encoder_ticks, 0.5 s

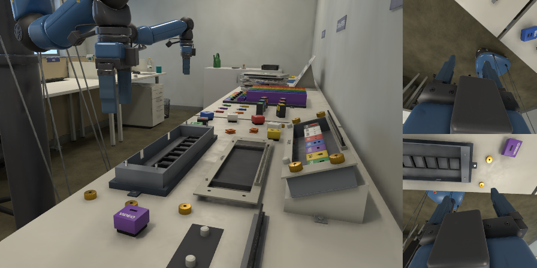R joints 34 0 110 0 -110 -34, 368 -408 1001, 0 0 -100, 0 -100 0, 94. L joints 42 17 88 0 -106 -31, 417 524 999, 0 0 -100, 19 -98 0, 66. Torso joints 845. Base. Camera 580 -1048 1118, -5 96 -27, 100 6 2
2433,2050,3303,2048,792,1663,94,2526,2243,3055,2046,846,1692,66,845,0,0,2048

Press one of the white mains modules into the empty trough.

2434,2047,3308,2048,791,1662,94,2530,2241,3058,2049,845,1689,66,845,58,-49,1979
